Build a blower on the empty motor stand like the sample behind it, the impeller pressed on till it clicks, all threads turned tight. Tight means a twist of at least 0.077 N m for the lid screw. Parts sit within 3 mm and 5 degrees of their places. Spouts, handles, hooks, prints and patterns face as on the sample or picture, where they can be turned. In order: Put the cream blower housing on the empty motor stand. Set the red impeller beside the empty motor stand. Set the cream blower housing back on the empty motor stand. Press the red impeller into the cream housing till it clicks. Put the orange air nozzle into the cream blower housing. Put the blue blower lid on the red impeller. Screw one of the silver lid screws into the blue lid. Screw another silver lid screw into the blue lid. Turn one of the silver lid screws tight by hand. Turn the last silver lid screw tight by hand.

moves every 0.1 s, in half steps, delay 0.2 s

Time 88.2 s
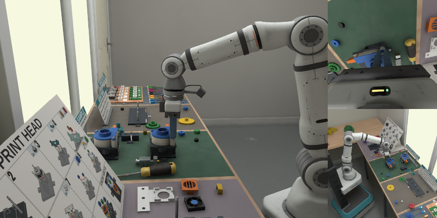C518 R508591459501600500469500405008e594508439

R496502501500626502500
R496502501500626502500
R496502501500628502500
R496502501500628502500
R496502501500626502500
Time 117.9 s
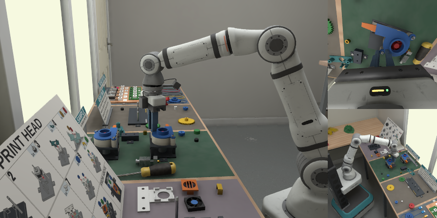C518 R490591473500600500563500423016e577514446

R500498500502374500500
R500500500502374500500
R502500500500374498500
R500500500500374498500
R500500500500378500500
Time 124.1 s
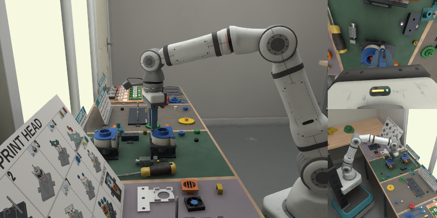C518 R490588473500600500459500591016e578514446

R512484490500384500500
R514490489500384500500
R516492487500384500500
R516498487500384498500
R516498487500384498500
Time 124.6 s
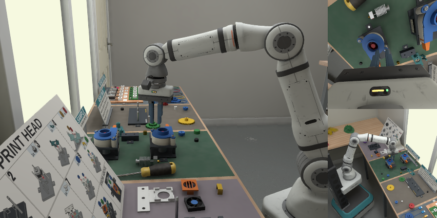C518 R493584470499600500400499503016e582512444

R516500487500384498500
R516500487500384498500
R516500487500382500500
R516500487500382500500
R516498487502384500500
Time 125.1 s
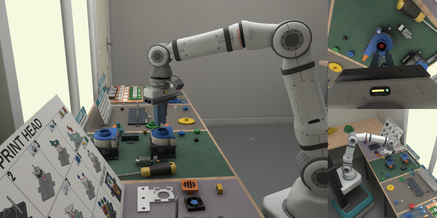C518 R497584467500600500446500416016e586510443

R514500487502384498500
R514498487500384498500
R516500487500384498500
R516500487500384500500
R516500487500384500500
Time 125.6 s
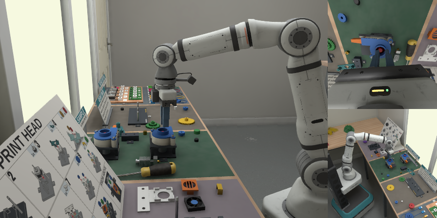C518 R501584464500600500543500410016e590509441

R516500487500384498500
R516502487500384498500
R516506487500382500500
R516508487500382500500
R512512490502384500500
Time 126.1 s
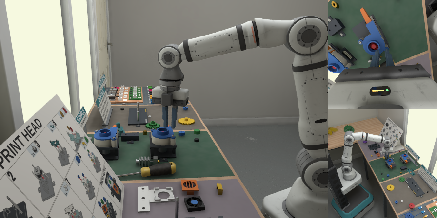C518 R505585461500600500600500490016e594508439

R509520492502386498500
R506522497500388498500
R502522498500396500500
R500518500500420500500
R502512500500446500500
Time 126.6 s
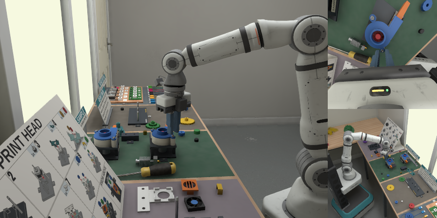C518 R508589459500600500563500577016e596507439

R500506500500472500500
R500502500
hold
hold
hold
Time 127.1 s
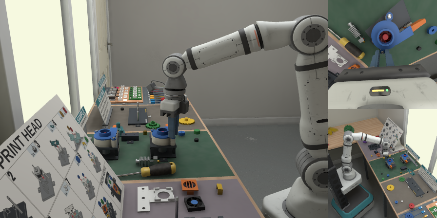C518 R508591459500600500542500591016e595508439

R500502500
R498502500500500500484
R498502500
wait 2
R500500500500506500500
R500500500500532500500
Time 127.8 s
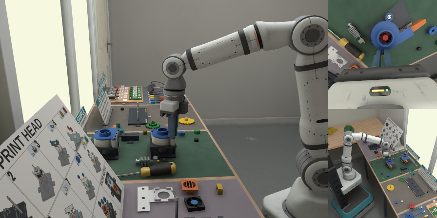C518 R507591459500600500542500591008e595508439

R500500500500562500500
R500500500500592500500
R500500500498612500500
R500500500498624502500
R500500500500626502500
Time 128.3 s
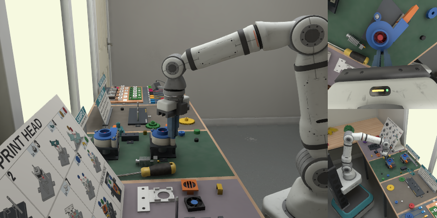C518 R507591459500600500580500560008e595508439

R500500500500626502500
R500500500500626502500
R500500500500626502500
R500500500500626502500
R500500500500626502500
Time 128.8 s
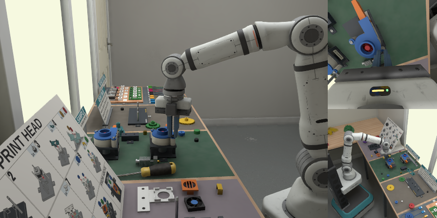C518 R507591459501600500590499456008e595508439

R500500500501626504500
R500500500501626504500
R500500500500626502500
R500500500500626500500
R500500500500626500500
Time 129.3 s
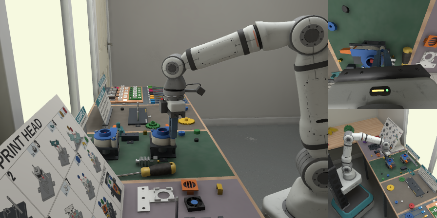C518 R507591459500600500501500400008e595508439

R500500500500626500500
R500500500500626502500
R500500500500626502500
R500500500500626502500
R500500500500628502500
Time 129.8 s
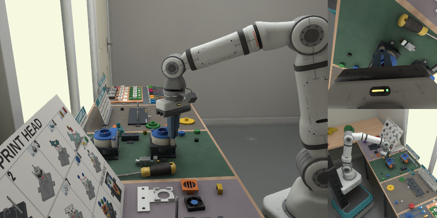C518 R507591459500600500411500454008e595508439

R500500500500628502500
R500500500500626502500
R500500500500626502500
R500500500500626502500
R500500500500622502500
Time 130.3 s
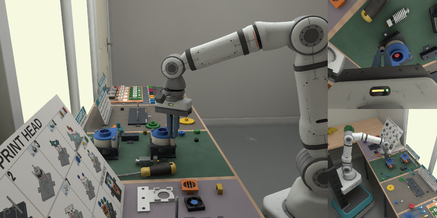C518 R507591459501600500420501559008e594508439

R500500500500608502500
R500500500502586502500
R500500500502550502500
hold
hold
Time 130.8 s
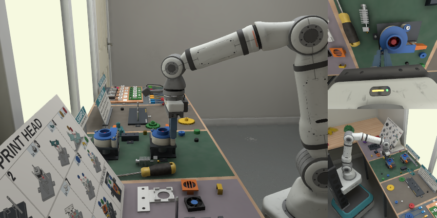C518 R507591459501600499498501600008e595508439

hold
R500500500500470500510
R500500500502436500508
R500500500502404500500
R500500500500386500500
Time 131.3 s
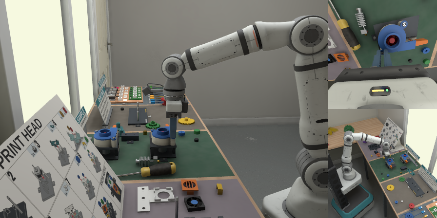C518 R507591459500600499488501599014e595508439

R500500500500376500500
R500500500500374500500
R500498500500374498500
R500498500500374498500
R500500500500374498500
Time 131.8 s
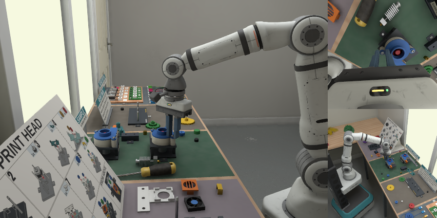C518 R507592459500600500409500542018e595508439

R502500500500374500500
R500500500500374500500
R500498500500374500500
R500498500502374498500
R500500500502374498500
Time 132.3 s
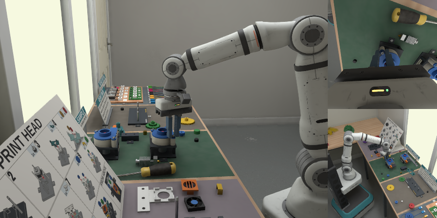C518 R507591459500600500422500438016e595508439

R500500500500374498500
R500500500500374498500
R500500500500374500500
R500500500500374500500
R500500502500374500500
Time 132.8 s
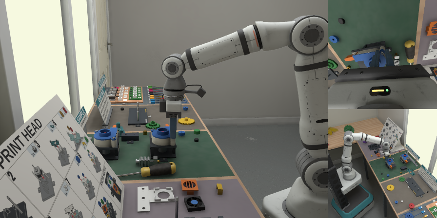C518 R507591459500600500520500402016e595508439

R500500500500374498500
R500500500502374498500
R500498500502374500500
R500498500500374500500
R500500500500374498500
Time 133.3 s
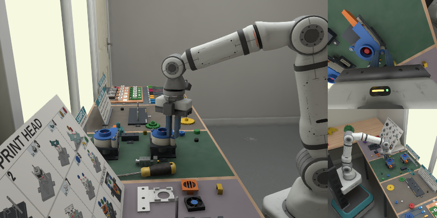C518 R507591459500600500597500474016e595508439

R500502500500374498500
R500500500500378500500
R502498500500392500500
R500498500500414500484
R500500500500450500500
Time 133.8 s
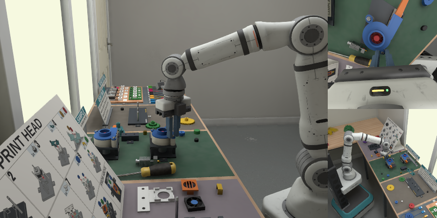C518 R507591459500600500568500574016e595508439

hold
hold
R500500500500500500500
hold
R500500500500506500500
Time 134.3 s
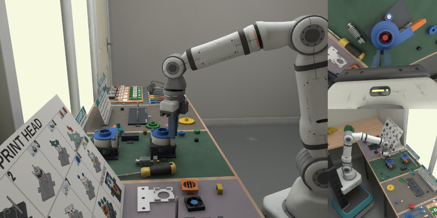C518 R507591459500600500542500591008e595508439

R500500500500532500500
R500500500500562500500
R500500500500592500500
R500500500500612500500
R500500500500624502500
R500500500500626502500
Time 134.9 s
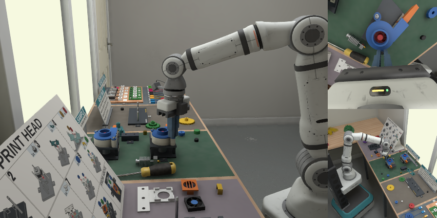C518 R507591459500600500580500560008e595508439

R500500500500626502500
R500500500500626502500
R500500500500626502500
R500500500500626502500
R500500500501626504500
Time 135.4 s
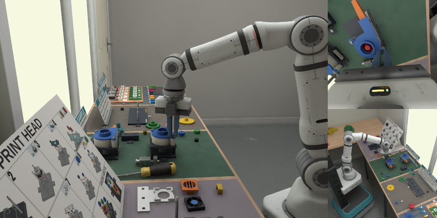C518 R507591459501600500590499456008e595508439

R500500500501626504500
R500500500500626502500
R500500500500626500500
R500500500500626502500
R500500500500626502500
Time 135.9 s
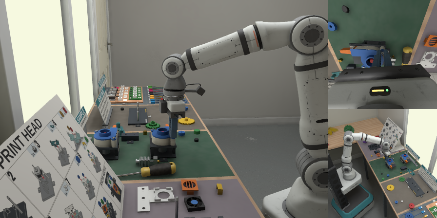C518 R507591459500600500501500400008e595508439

R500500500500626502500
R500500500500626502500
R500500500500626502500
R500500500500626502500
R500500500500626502500
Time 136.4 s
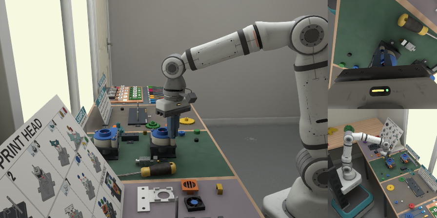C518 R507591459500600500411500455008e595508439

R500500500500626502500
R500500500500626502500
R500500500501628504500
R500500500501628504500
R500500500501624504500
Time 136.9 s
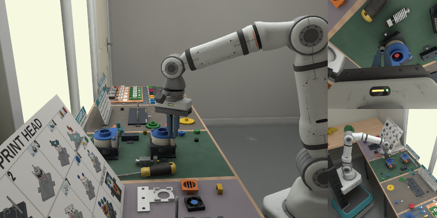C518 R507591459501600500420501559008e594508439

R500500500500606502500
R500500500500584502500
R500500500500550500500
hold
hold
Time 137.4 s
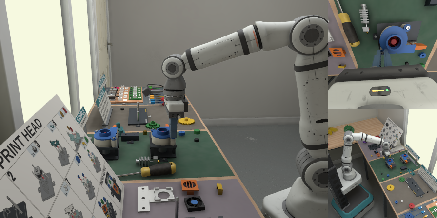C518 R507591459500600500498500600008e595508439

hold
R500500500500470500510
R500500500502436500508
R500500500502404500500
R500500500500386500500
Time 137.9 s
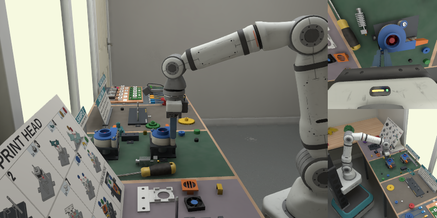C518 R507591459500600500489500599016e595508439

R500500500500376498500
R500500500500374498500
R500500500500374498500
R500500500500374500500
R500500500500374500500
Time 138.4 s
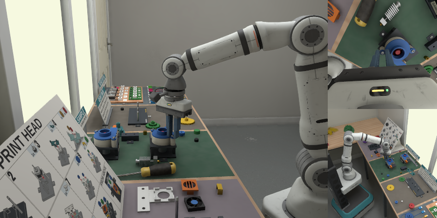C518 R507592459500600500409500542016e595508439

R500500500500374498500
R500500502500374498500
R500498500500374500500
R502498500500374500500
R500500500502374500500
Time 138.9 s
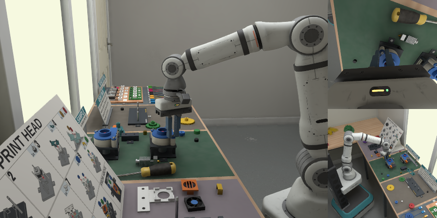C518 R507592459500600500421500438016e595508439

R500500500502374498500
R500500498502374498500
R500500500500374498500
R500500500500374498500
R500500502500374500500
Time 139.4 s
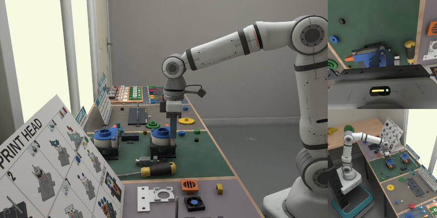C518 R507591459500600500520500402016e595508439

R500500500500374500500
R500500500500374500500
R500500500500374498500
R500500500500374498500
R500498500500374500500
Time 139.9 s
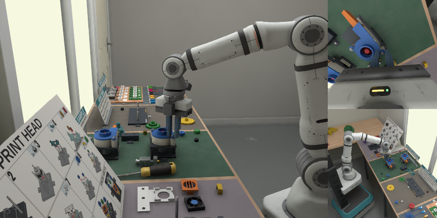C518 R507592459500600500597500474016e595508439

R500498500500374500500
R500500500500376500500
R500502500502392500500
R500500500500414500484
R502498500500450500500
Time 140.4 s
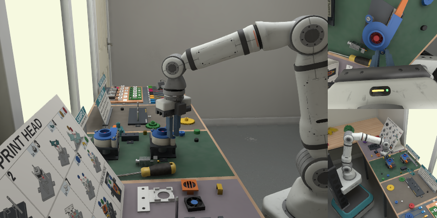C518 R507592459500600500567500574016e595508439

hold
R500500500
hold
hold
R500500500500504500500
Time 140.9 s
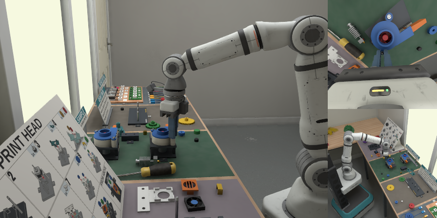C518 R507591459500600500542500591008e595508439

R500500500500530500500
R500500500500562500500
R500500500500594500500
R500500500500614500500
R500500500500624502500
